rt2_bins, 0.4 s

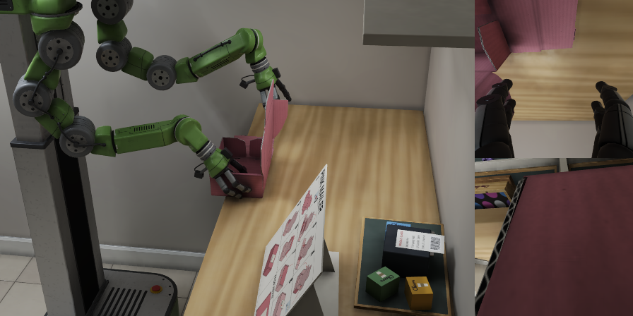R 545 -112 884, 69 -4 -72, 4 100 -1, 7, tips 18 -18 144, 18 5 140, -18 6 143, -18 -16 145. L 608 230 996, 41 -2 -91, 4 100 0, 126, tips 19 74 146, 18 -74 147, -18 -74 147, -18 74 147. Base. Camera 863 -1796 1931, -17 86 -48, 98 18 -3

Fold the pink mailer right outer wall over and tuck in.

0 128 128 128 128 128 128 240 128 128 128 128 128 128 128 128 128 128 128 128 123 129 126 128 128 128 0 128 128 128 128 128 128 128 128 128 128 128 128 128 128 128
